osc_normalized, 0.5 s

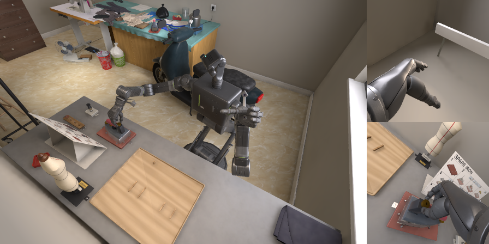R 549 -380 173, 1 -3 -100, 99 11 1, 9, tips 15 29 125, 18 63 125, 6 44 70, -10 42 62, -21 40 56. L 412 309 663, 84 -32 44, 0 -81 -59, 96, tips 15 12 123, 21 -106 124, 4 -106 125, -13 -107 122, -28 -104 102. Base. Camera 871 462 1088, -51 -44 -74, -67 74 3

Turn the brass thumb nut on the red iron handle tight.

[0.000, 0.000, 0.000, 0.000, 0.000, 0.000, 0.67, -0.046, -0.136, 0.034, -0.001, 0.129, 0.038, 0.000, 0.000, 0.000, 0.000, 0.000, 0.000, 0.000, 0.000, 0.000, -0.001, 0.002, 0.000, 0.000, 0.000, 0.000, -1.00, 0.000, 0.000, 0.000, 0.000, 0.000, 0.000, 0.000, 0.000, 0.000, 0.000, 0.000, 0.000, 0.000, 0.000, 0.000, 0.000, 0.000, 0.000]
